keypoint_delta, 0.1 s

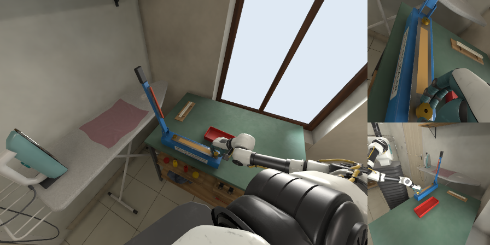R 185 696 418, 0 100 0, -66 0 75, 19, tips 15 29 124, 24 63 126, 6 63 125, -10 42 56, -22 42 51. Base. Head -33 46. Camera 792, 0 72 69, 100 0 0

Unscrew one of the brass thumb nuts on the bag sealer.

R501500501494501514506501483t501515496i498491497m500494498r500500500l500500500 B500500500
